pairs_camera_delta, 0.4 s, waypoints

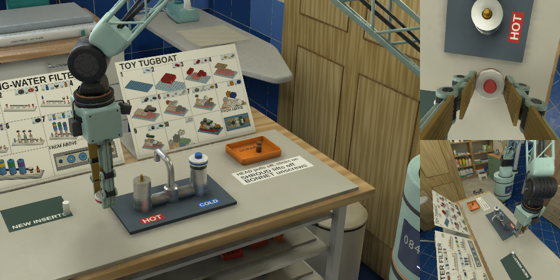R -255 126 1489, 1 89 45, 47 39 -79, 48. Camera 886, 1 -90 -44

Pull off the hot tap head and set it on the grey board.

position x=-6 y=+58 z=+24 rotation rx=-0.5 ry=-1.1 rz=+0.8 grip=-10
